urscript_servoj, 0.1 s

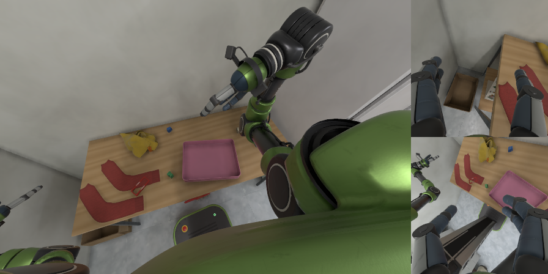R joints 25 50 143 -55 104 -16, 351 -158 544, 22 53 -82, 44 -80 -41, 83, tips 0 -51 146, 12 49 147, -12 49 147. L joints 66 32 72 69 -112 35, 499 681 183, 79 3 -61, 10 -99 8, 126, tips 0 75 145, 12 -74 147, -12 -74 147. Torso joints 608. Base. Camera 101 -25 821, 51 -21 -84, -37 -93 0
servoj([0.4316, 0.8660, 2.4923, -0.9562, 1.8236, -0.2708]) # right
rq_move(88) # right
set_thumb([0.000, -0.051, 0.146]) # right
set_index([0.012, 0.049, 0.147]) # right
set_middle([-0.012, 0.049, 0.147]) # right
servoj([1.1556, 0.5570, 1.2491, 1.2044, -1.9594, 0.6106]) # left
rq_move(0) # left
set_thumb([0.000, 0.075, 0.145]) # left
set_index([0.012, -0.074, 0.147]) # left
set_middle([-0.012, -0.074, 0.147]) # left
set_torso([0.608])
set_base([0.000, 0.000, 0.0000])

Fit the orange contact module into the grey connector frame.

servoj([0.2776, 0.5801, 2.4581, -1.1812, 1.8873, -0.5632]) # right
rq_move(127) # right
set_thumb([0.000, -0.040, 0.146]) # right
set_index([0.012, 0.038, 0.147]) # right
set_middle([-0.012, 0.038, 0.147]) # right
servoj([1.1566, 0.5570, 1.2489, 1.2057, -1.9605, 0.6102]) # left
